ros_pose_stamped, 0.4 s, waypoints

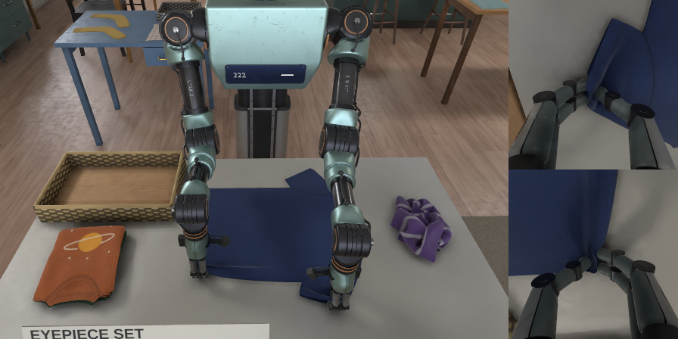R 517 -179 16, 0 0 -100, 100 0 0, 8, tips 0 -12 144, 12 13 146, -12 13 146. L 611 169 16, 0 0 -100, -100 0 0, 6, tips 0 11 144, 12 -12 146, -12 -13 146. Base. Camera 1090 -41 872, -75 1 -66, 1 100 0
right_pose: {position: {x: 0.5172, y: -0.1788, z: 0.0159}, orientation: {x: 0.706, y: 0.708, z: 0.001, w: 0.000}}
right_gripper: {position: 0.0075}
right_thumb: {thumb_x: 0.0000, thumb_y: -0.0116, thumb_z: 0.1438}
right_index: {index_x: 0.0115, index_y: 0.0132, index_z: 0.1458}
right_middle: {middle_x: -0.0115, middle_y: 0.0129, middle_z: 0.1457}
left_pose: {position: {x: 0.6106, y: 0.1691, z: 0.0160}, orientation: {x: 0.708, y: -0.706, z: 0.001, w: 0.001}}
left_gripper: {position: 0.0061}
left_thumb: {thumb_x: 0.0000, thumb_y: 0.0110, thumb_z: 0.1437}
left_index: {index_x: 0.0115, index_y: -0.0115, index_z: 0.1457}
left_middle: {middle_x: -0.0115, middle_y: -0.0128, middle_z: 0.1458}
base: {forward: 0.0000, left: 0.0000, turn_left: 0.000}

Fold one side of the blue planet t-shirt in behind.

right_pose: {position: {x: 0.5171, y: -0.1789, z: 0.0143}, orientation: {x: 0.706, y: 0.708, z: 0.000, w: 0.000}}
right_gripper: {position: 0.0000}
right_thumb: {thumb_x: 0.0000, thumb_y: 0.0149, thumb_z: 0.1285}
right_index: {index_x: 0.0115, index_y: -0.0102, index_z: 0.1353}
right_middle: {middle_x: -0.0115, middle_y: -0.0094, middle_z: 0.1354}
left_pose: {position: {x: 0.6102, y: 0.1692, z: 0.0136}, orientation: {x: 0.707, y: -0.707, z: -0.001, w: -0.003}}
left_gripper: {position: 0.0000}
left_thumb: {thumb_x: 0.0000, thumb_y: -0.0156, thumb_z: 0.1289}
left_index: {index_x: 0.0115, index_y: 0.0120, index_z: 0.1347}
left_middle: {middle_x: -0.0115, middle_y: 0.0110, middle_z: 0.1348}
base: {forward: 0.0007, left: 0.0007, turn_left: -0.001}
